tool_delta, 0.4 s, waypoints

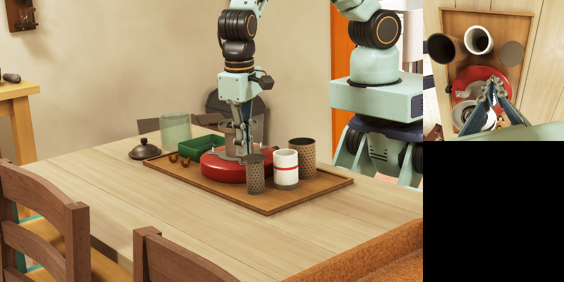R 42 461 1461, 0 100 5, -55 4 -83, 3. Base. Camera 547, -2 29 96, 100 7 0

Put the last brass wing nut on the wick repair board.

R509507467500500508497 B500500500
